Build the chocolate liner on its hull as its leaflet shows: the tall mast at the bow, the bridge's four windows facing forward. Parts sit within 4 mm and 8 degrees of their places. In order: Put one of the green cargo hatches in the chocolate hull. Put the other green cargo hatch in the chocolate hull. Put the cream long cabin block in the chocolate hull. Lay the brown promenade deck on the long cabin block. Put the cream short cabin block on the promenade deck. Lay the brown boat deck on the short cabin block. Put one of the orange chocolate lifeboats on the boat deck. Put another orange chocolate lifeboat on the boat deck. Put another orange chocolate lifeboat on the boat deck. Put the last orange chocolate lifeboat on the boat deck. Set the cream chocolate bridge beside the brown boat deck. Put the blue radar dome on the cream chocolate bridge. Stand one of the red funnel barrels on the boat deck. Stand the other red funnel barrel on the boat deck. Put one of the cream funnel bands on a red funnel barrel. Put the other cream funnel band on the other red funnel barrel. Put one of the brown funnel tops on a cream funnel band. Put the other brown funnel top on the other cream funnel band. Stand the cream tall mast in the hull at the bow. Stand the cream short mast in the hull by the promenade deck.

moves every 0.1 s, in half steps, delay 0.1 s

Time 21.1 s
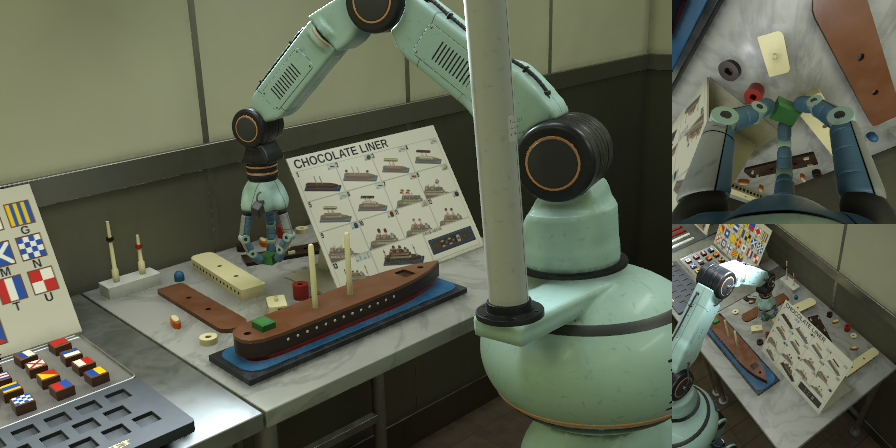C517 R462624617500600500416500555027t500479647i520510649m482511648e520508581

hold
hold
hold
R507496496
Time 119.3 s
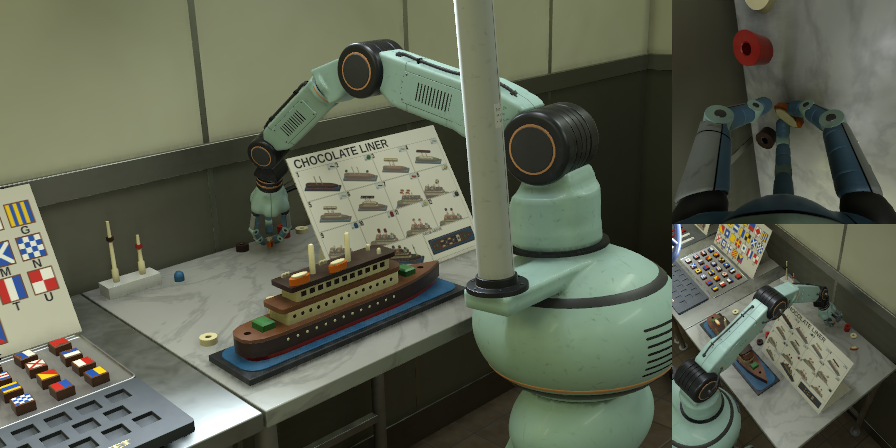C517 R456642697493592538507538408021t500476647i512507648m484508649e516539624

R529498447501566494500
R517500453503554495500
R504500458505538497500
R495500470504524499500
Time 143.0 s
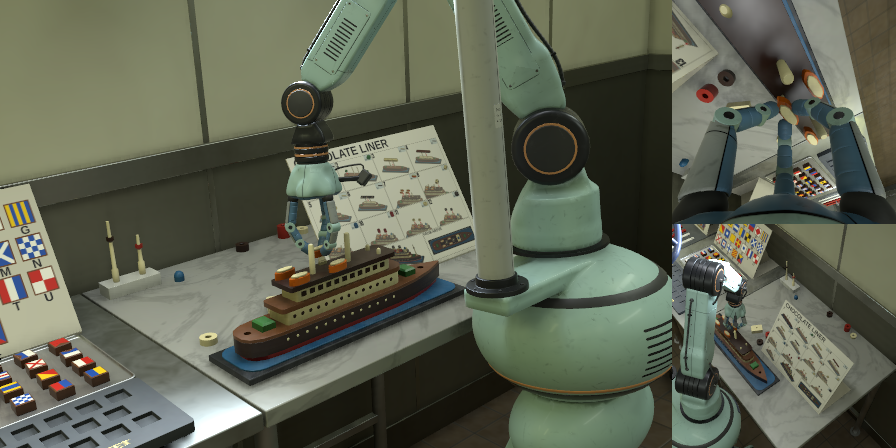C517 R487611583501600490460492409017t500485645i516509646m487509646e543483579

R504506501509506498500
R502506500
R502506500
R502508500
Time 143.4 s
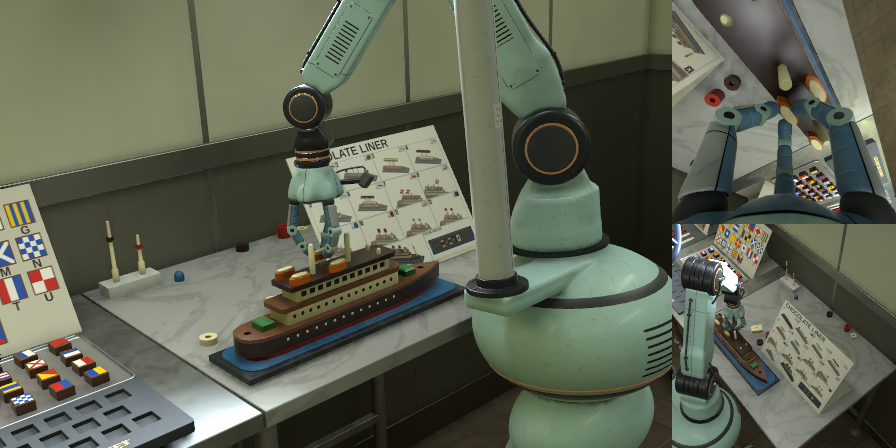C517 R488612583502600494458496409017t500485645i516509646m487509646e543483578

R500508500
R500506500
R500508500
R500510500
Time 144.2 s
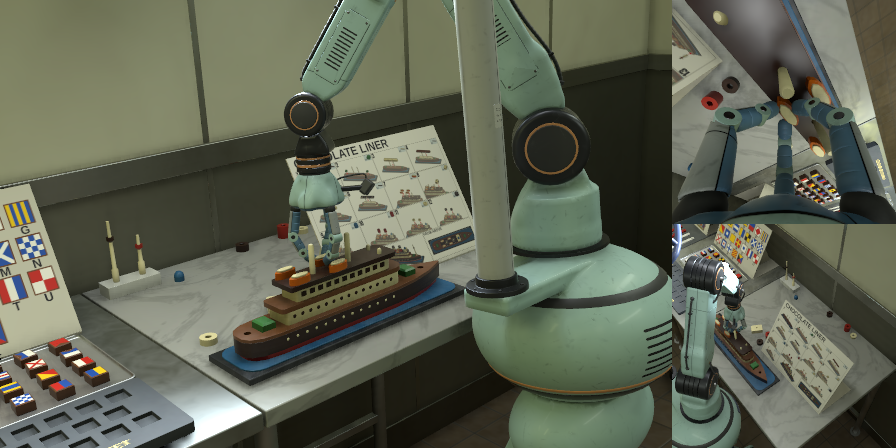C517 R488615583502600494458496409017t500485645i516510646m487509646e541484579

hold
Rt501503499i491495496m505500498
Rt500501500i499500500m500500501
Rt500498500i502501500m498501500
Rt500496500i503502500m496503500
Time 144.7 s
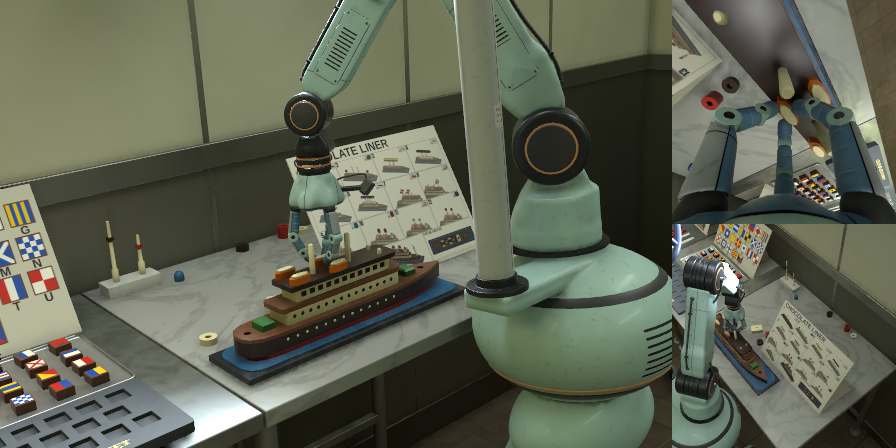C517 R488615583502600494458496409018t500484646i517510647m486509646e541484579

Rt500493500i505503500m494504500
Rt500492500m494504500
Rt500494501i502501500m495502501
hold
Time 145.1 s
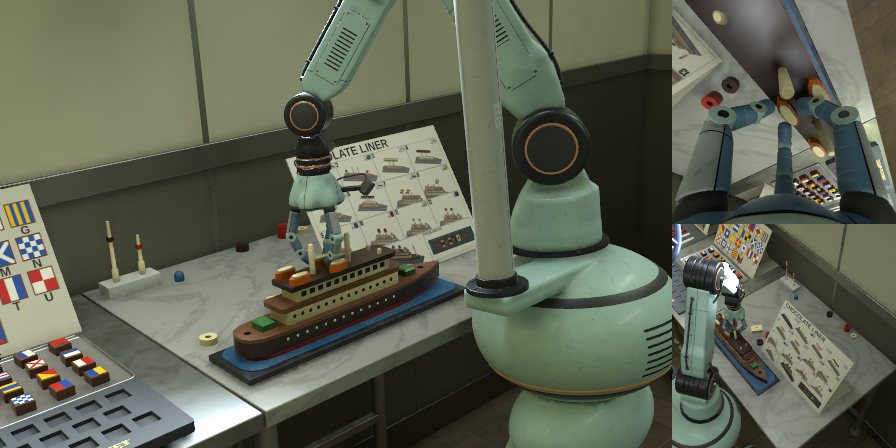C517 R488615583502600494458496409029t500478646i521512647m481512646e541484579

R500492500
R500480500
R495470503502508500500
R489470510502520499500
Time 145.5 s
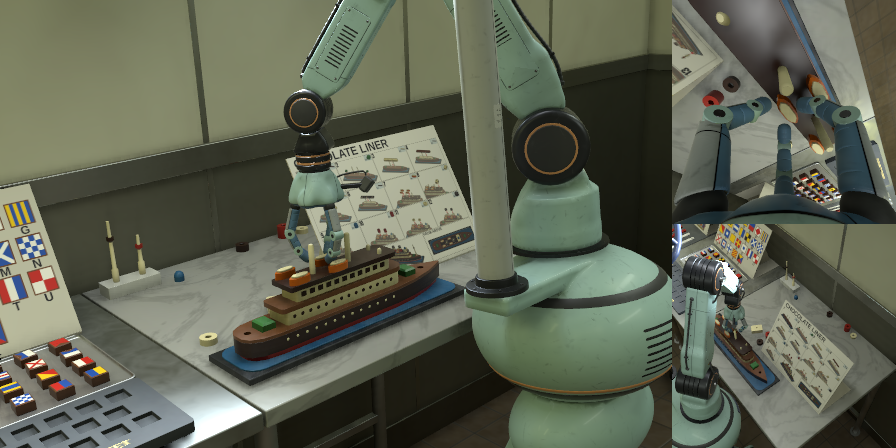C517 R488613583502600494458496409033t500475647i521512647m479513647e542483578

R477476517500538498500
R464486529500558498500
R457496535503572497500
R457502535503580497500
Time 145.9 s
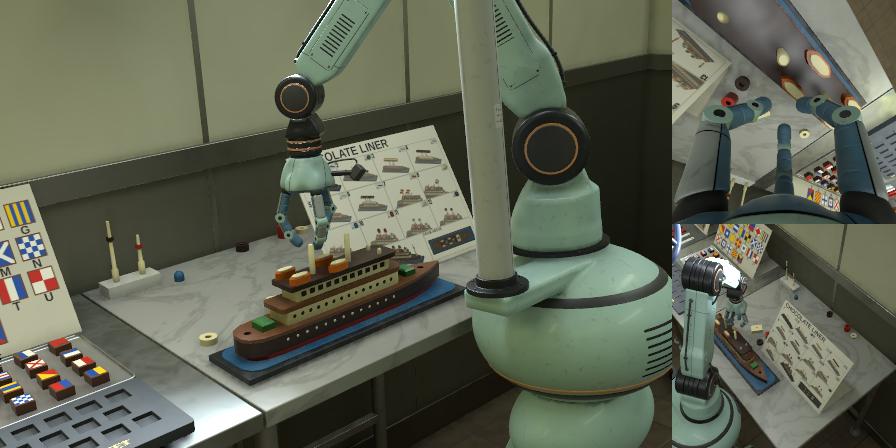C517 R483608587501600495434497425033t500475647i521512647m479513647e543483579

R460508532503584497500
R464512529502584499500
R464518529504586499500
R469522526504584499500
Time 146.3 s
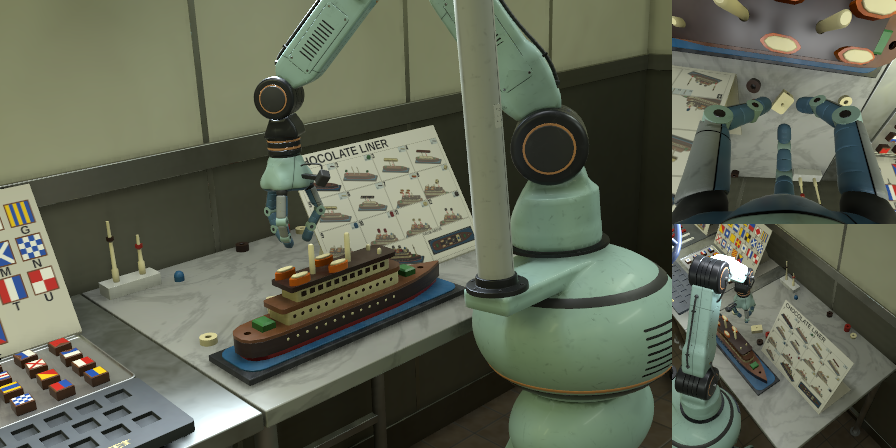C517 R474609594501600496402501479033t500475647i521512647m479513647e536487582

R472530522504584499500
R477536521502586500500
R480540516502586500500
R485544511504586501500
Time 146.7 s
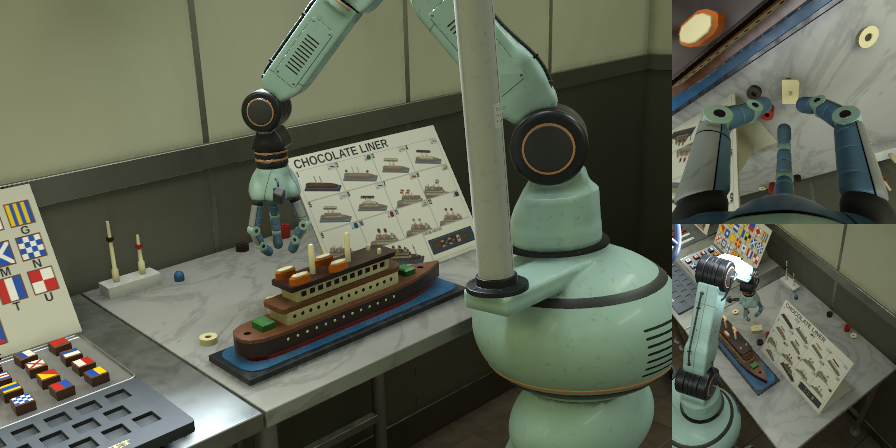C517 R468616599501600498409501542033t500475647i521512647m479513647e529492585

R488548507504582501500
R492550506502576500500
R497546505501564502500
R497540503501550502500
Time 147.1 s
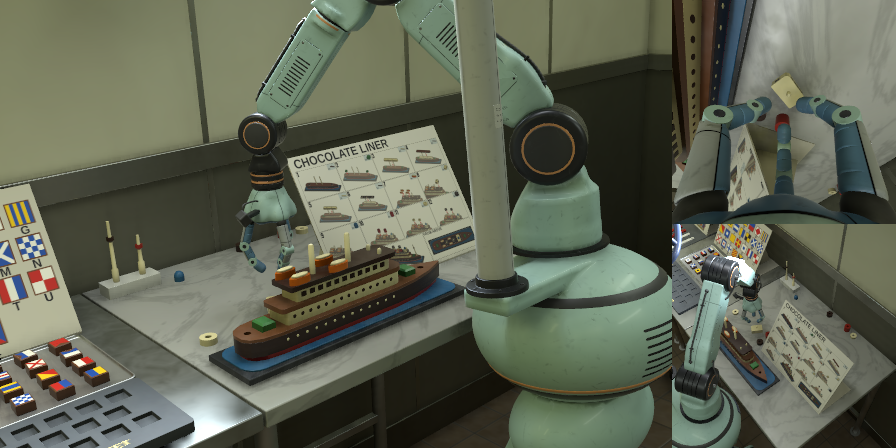C517 R465627602500600500456500590033t500475647i521512647m479513647e521500588

R500532500500536502500
R500528500500526500500
R500518500500518500500
R500508500
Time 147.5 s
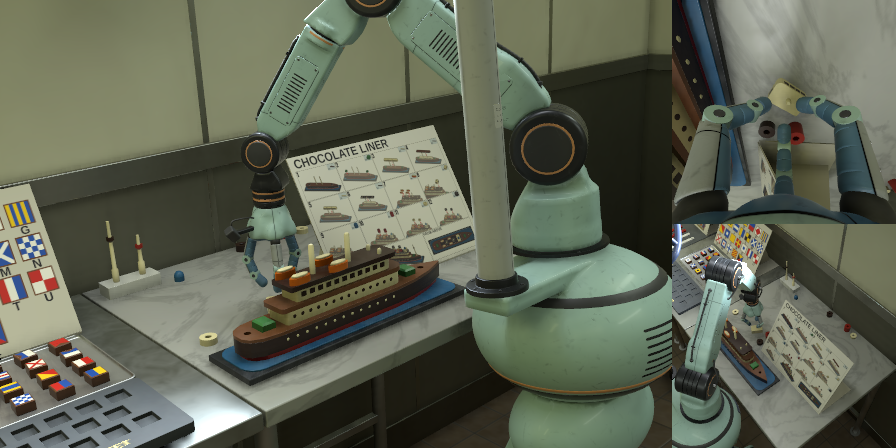C517 R465634602499600500479500598033t500475647i521512647m479513647e518503588

hold
R500500500
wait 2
R498508500500500498500t500488500i511506500m489506500
R496516499
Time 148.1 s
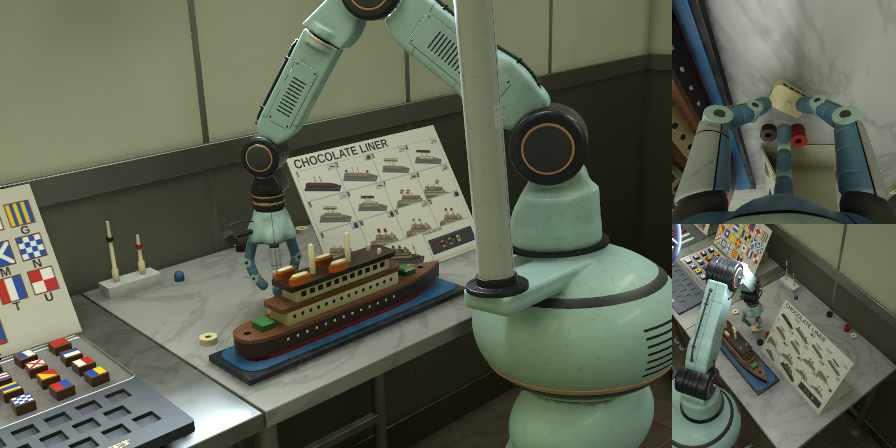C517 R465635602499600500483500598033t500475647i521512647m479513647e518503589

R496518501
R498516501
R500522500
R500530500
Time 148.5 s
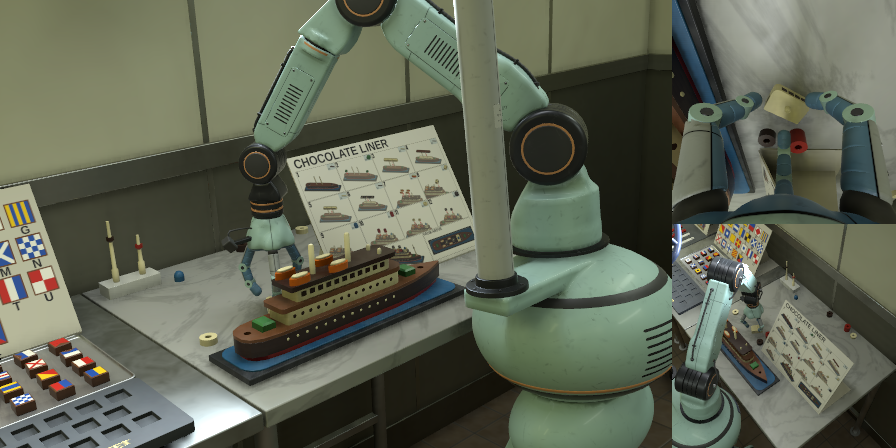C517 R464638602500600500483500598057t500463647i531518647m469518647e516506589

R500528500
R502522500
R500514500
R500508500
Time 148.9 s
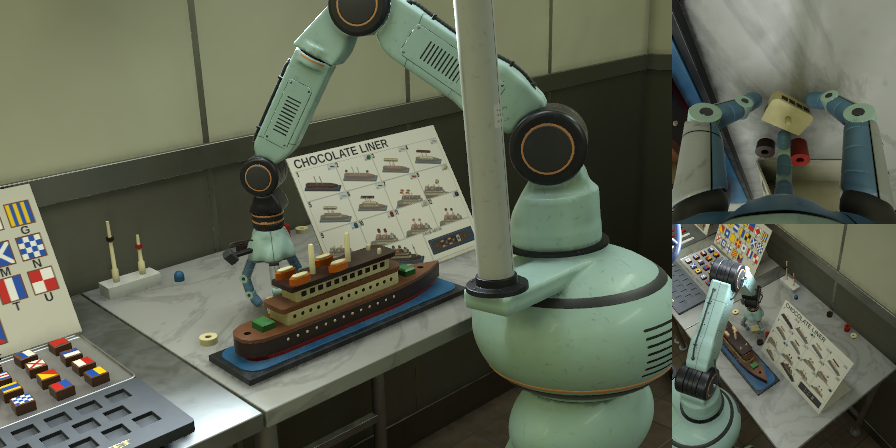C517 R464644602500600500483500598058t500463647i532518647m468519647e513509590

hold
hold
Rt500508500i495497500m505497500
Ri496498501m504498501
Rt500508500i496498501m504498501
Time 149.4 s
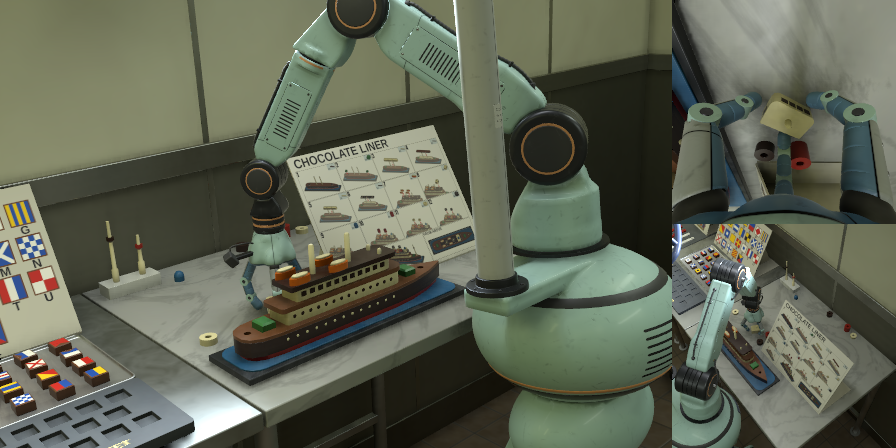C517 R464645602500600500483500598053t500467647i530517647m470518647e512510590

Rt500505500i496498501m505497501
Ri495497500m505497500
Ri494497499m506496499
Ri494496499m506496499
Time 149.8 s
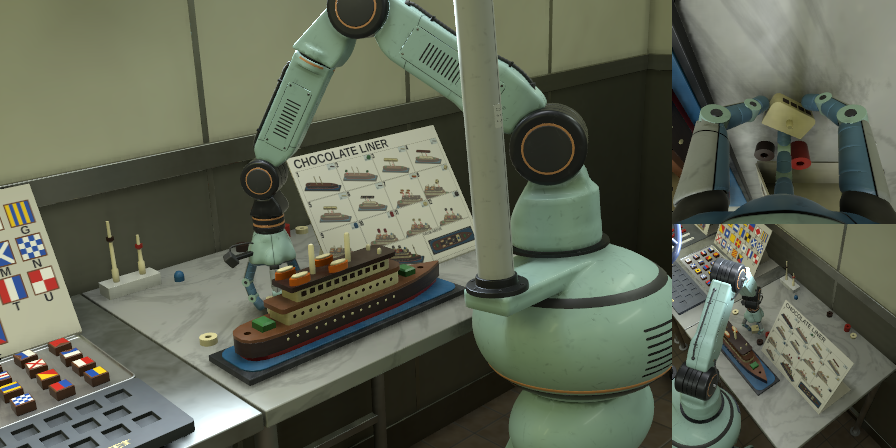C517 R464645602500600500483500598041t500473647i525515648m475515648e512510590

Ri494496499m507496498
Ri494497499m508496498
Rt500502499i492497498m509496497
Rt500503499i491497497m509497497
Rt500504498i490498497m510498497
R500498500t500505498i490499497
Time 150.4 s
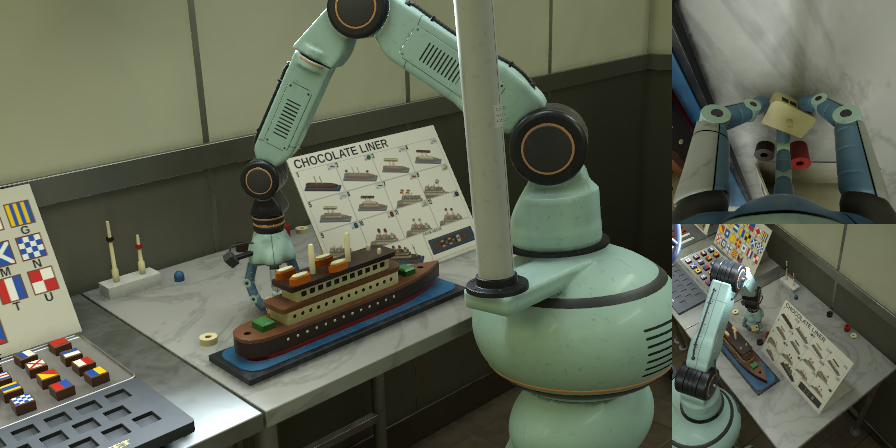C517 R464645602500600500483500598038t500473647i524513648m476513648e512510590

R502488500500496500500
R502476500500490500500
R502462499500476500500
R504450499500458500500
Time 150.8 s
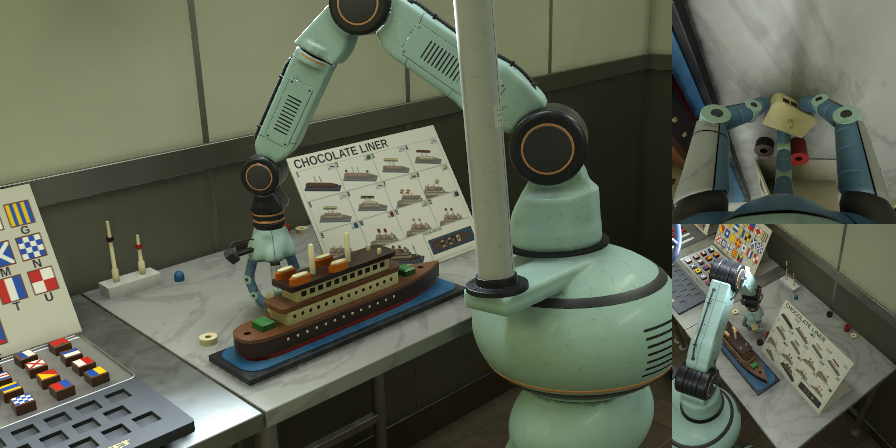C517 R465641602500600500477500597038t500474646i523514648m476513648e515507589

R510444502500440498500
R514442503500430498500
R517446506500424500500
R520452509498424500500
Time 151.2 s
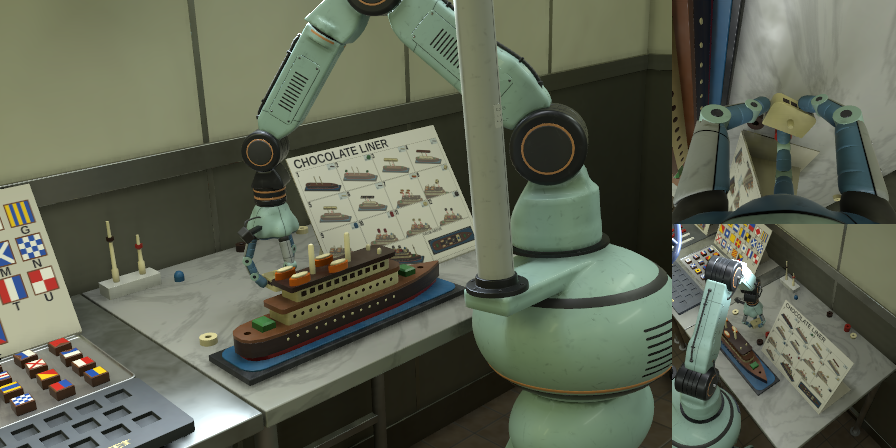C517 R466630602500600501441500581038t500474646i523514648m476513648e520500588

R526458512499424498500
R528460513500420498500
R527464515500420500500
R531470518500420500500
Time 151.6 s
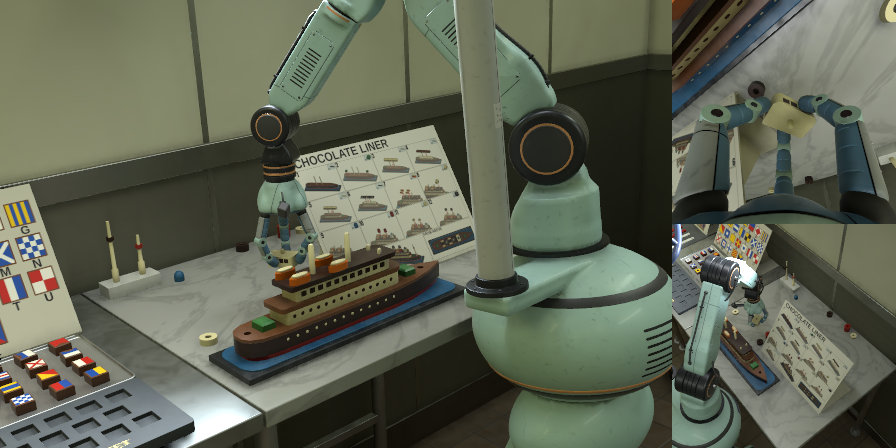C517 R472620605500600500404500527038t500474646i523514648m476513648e530492588

R533472518500420498500
R533474516500420498500
R533476516500420500500
R536478515500420500500
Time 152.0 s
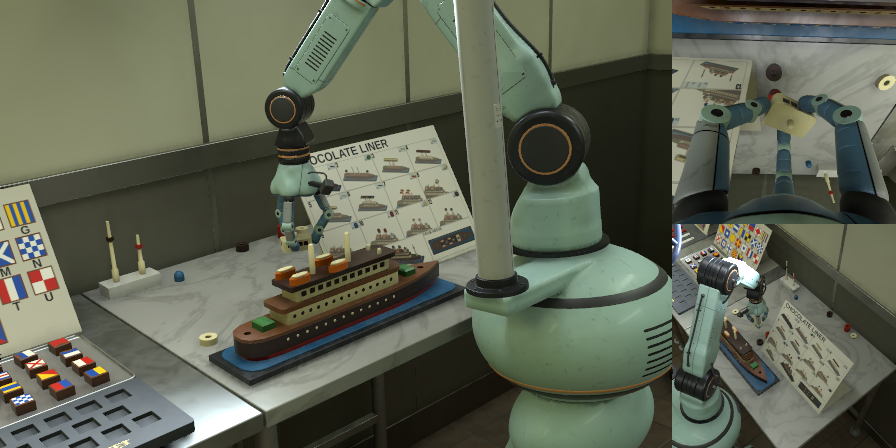C517 R480614609500600500406500466038t500474646i523514648m476513648e538487588

R539480509500420498500
R542482506500420498500
R542484498500420498500
R542484489500422498500
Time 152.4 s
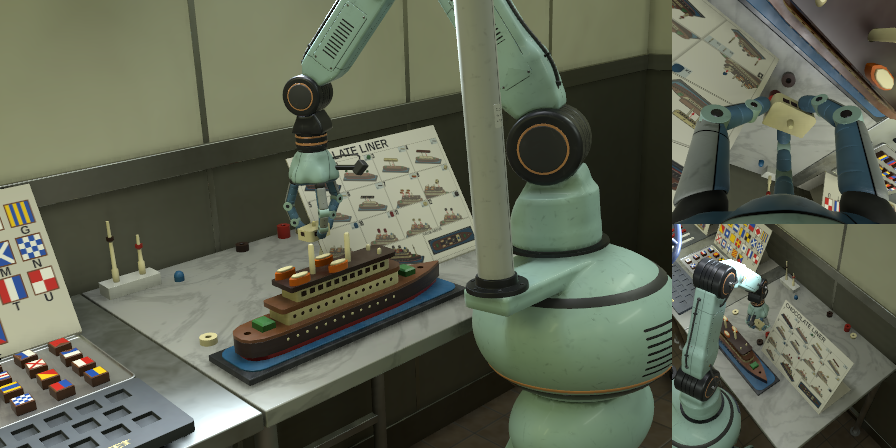C517 R487610611500600500436500423038t500474646i523514648m476513648e543484587

R541486481500422500500
R541490475498422500500
R538494468499422498500
R537496464500424498500
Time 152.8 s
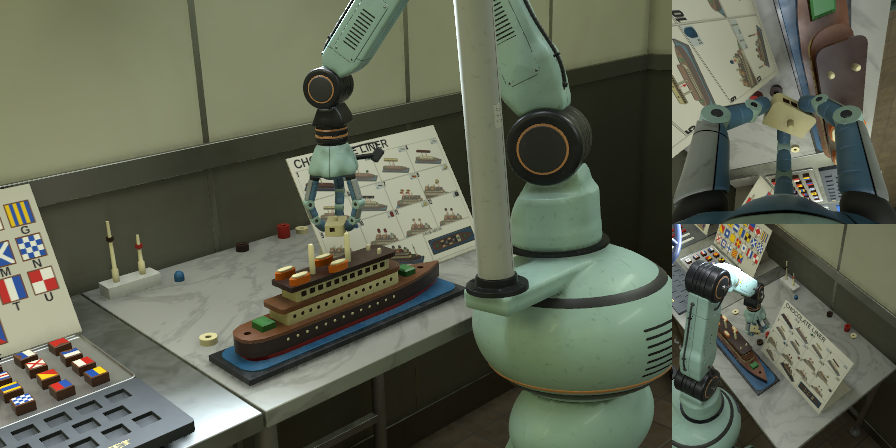C517 R497607607500600500492500400038t500474646i523514648m476513648e551480584

R538498462500428500500
R538502462498436500500
R536506468498448500500
R530508476500462500500
